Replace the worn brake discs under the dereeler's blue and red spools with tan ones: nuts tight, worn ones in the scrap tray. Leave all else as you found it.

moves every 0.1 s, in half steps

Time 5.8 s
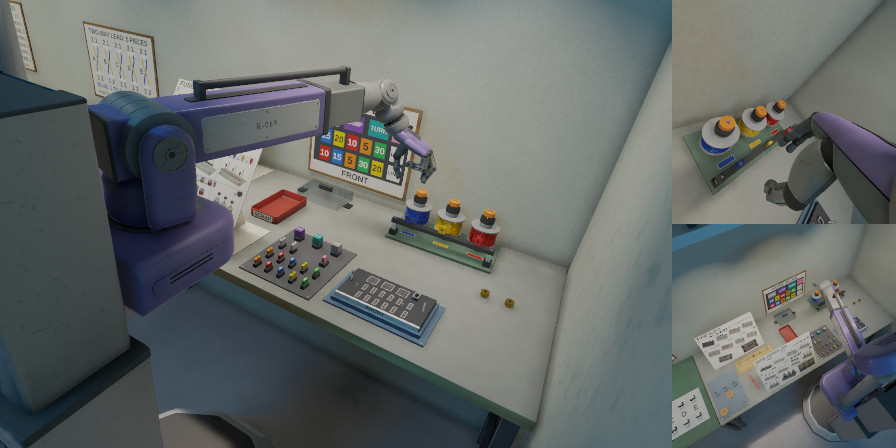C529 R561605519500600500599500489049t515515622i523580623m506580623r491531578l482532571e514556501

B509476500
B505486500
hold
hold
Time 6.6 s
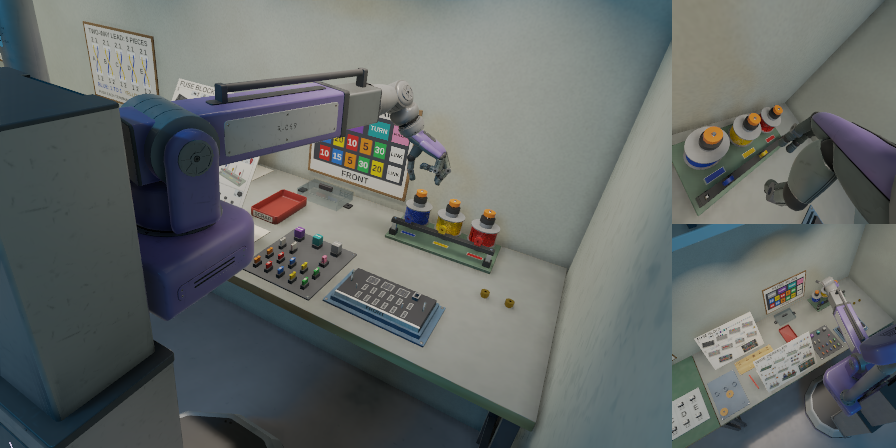C529 R568605518500600500599500489049t515515622i523580623m506580623r491531578l482532571e521556500

R510512535500502500500
R517522559
R519530577500504500500
R519532584
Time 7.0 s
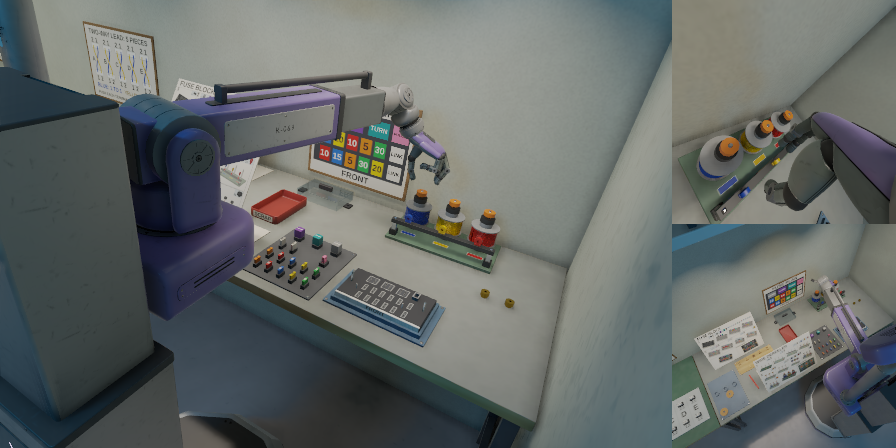C529 R571610530500600499599500487049t515515622i523580623m506580623r491531578l482532571e525560512

R520530581500504500500
R516522562
R511516541503502500500
R504506519
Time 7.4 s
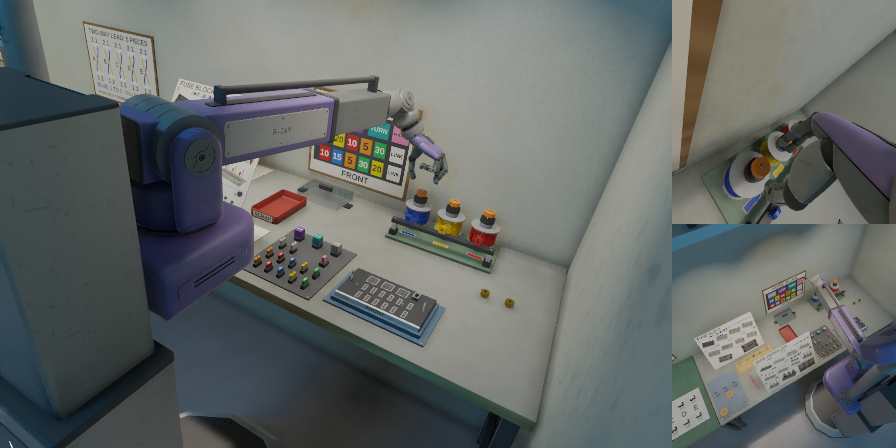C529 R574616544500600499599500485049t515515622i523580623m506580623r491531578l482532571e530564526

R501500504
hold
hold
hold
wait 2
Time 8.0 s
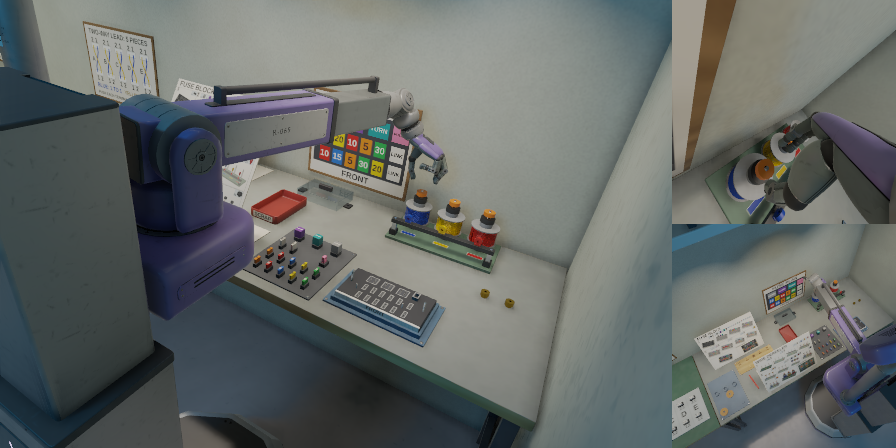C529 R575616545500600500599500485049t515515622i523580623m506580623r491531578l482532571e530565526

R500514497
R500532497
R502542499
R502544499
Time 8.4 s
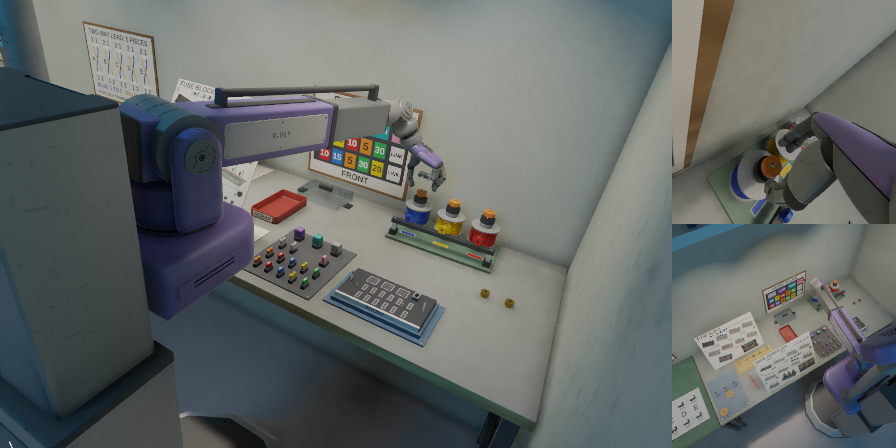C529 R575623545500600500599500485049t515515622i523580623m506580623r491531578l482532571e530570526

R500534497
R500522497
R499510498
R499502498
